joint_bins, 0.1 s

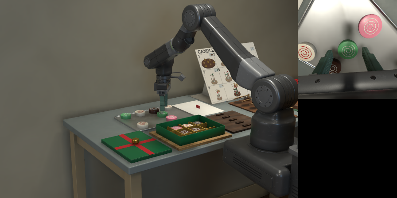R joints -12 66 53 0 61 -40, 723 76 54, 0 0 -100, -79 61 0, 62. Torso joints 536. Base. Camera -1036 982 685, 87 -41 -29, -43 -90 -1

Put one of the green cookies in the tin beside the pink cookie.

128 129 128 128 127 128 144 128 128 128 128
